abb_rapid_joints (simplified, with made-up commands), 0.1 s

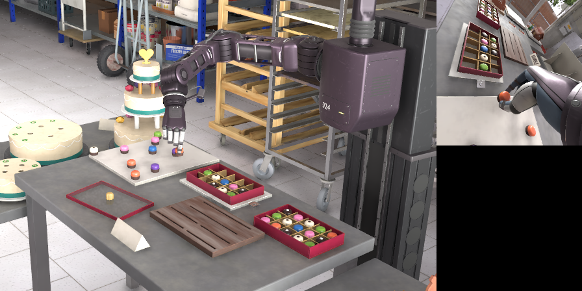R joints 83 70 -92 103 108 -51 -39, 467 -235 70, 0 0 -100, 46 89 0, 11, tips 12 22 105, 13 54 106, 6 36 59, -8 34 53, -17 33 48. Torso joints 644. Base. Camera 1372 1408 828, -49 -79 -37, -85 52 3
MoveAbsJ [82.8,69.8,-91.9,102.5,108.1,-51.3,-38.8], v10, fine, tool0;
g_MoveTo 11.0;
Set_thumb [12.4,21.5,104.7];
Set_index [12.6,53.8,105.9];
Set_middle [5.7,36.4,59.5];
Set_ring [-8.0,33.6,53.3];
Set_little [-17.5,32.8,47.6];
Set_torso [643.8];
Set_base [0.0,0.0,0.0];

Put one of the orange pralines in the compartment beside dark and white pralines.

MoveAbsJ [85.2,64.8,-94.6,107.9,102.4,-48.5,-28.8], v300, fine, tool0;
g_MoveTo 0.0;
Set_thumb [12.5,24.9,104.1];
Set_index [12.7,50.7,105.1];
Set_middle [5.6,36.2,60.1];
Set_ring [-8.0,33.7,53.3];
Set_little [-17.2,32.8,47.4];
